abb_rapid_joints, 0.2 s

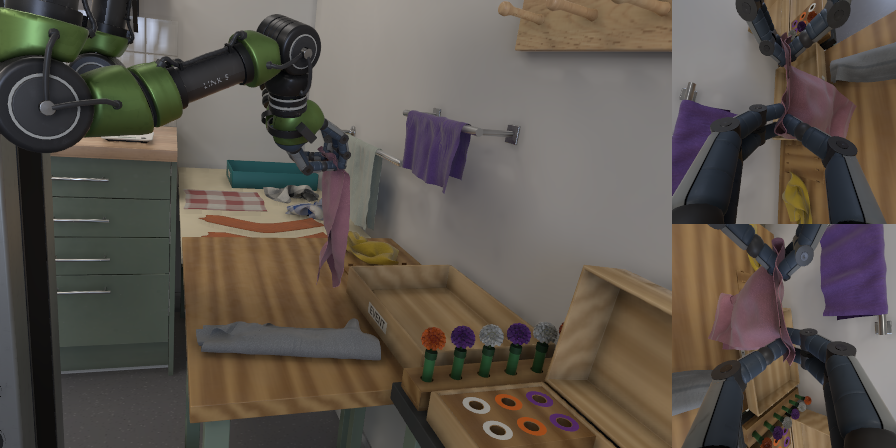R joints -26 -16 129 13 -98 12, 428 -16 296, 70 41 -59, 64 0 77, 0, tips 0 -4 142, 12 6 145, -12 6 145. L joints -2 -17 127 29 -104 -18, 428 75 296, 60 -62 -51, -65 1 -76, 0, tips 0 5 142, 12 -8 145, -12 -8 145. Torso joints 794. Camera 199 -919 455, 25 93 -28, 97 -23 10
T_ROB_R: MoveAbsJ [-25.6,-16.3,128.7,13.5,-97.6,11.9], vmax, fine, tool0;
T_ROB_R: g_MoveTo 0.0;
T_ROB_R: Set_thumb [0.0,-4.4,141.9];
T_ROB_R: Set_index [11.5,6.5,144.7];
T_ROB_R: Set_middle [-11.5,6.4,144.9];
T_ROB_L: MoveAbsJ [-1.9,-17.4,126.7,28.8,-103.6,-17.7], vmax, fine, tool0;
T_ROB_L: g_MoveTo 0.0;
T_ROB_L: Set_thumb [0.0,4.7,141.8];
T_ROB_L: Set_index [11.5,-7.6,144.8];
T_ROB_L: Set_middle [-11.5,-8.2,144.7];
Set_torso [794.1];

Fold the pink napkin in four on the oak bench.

T_ROB_R: MoveAbsJ [-25.5,-16.3,128.8,13.4,-97.6,12.0], vmax, fine, tool0;
T_ROB_R: Set_thumb [0.0,4.9,137.2];
T_ROB_R: Set_index [11.5,-1.9,140.7];
T_ROB_R: Set_middle [-11.5,-1.7,141.6];
T_ROB_L: MoveAbsJ [-1.7,-17.5,126.7,28.9,-103.6,-17.7], vmax, fine, tool0;
T_ROB_L: Set_thumb [0.0,-4.1,137.5];
T_ROB_L: Set_index [11.5,1.2,140.8];
T_ROB_L: Set_middle [-11.5,0.6,140.8];
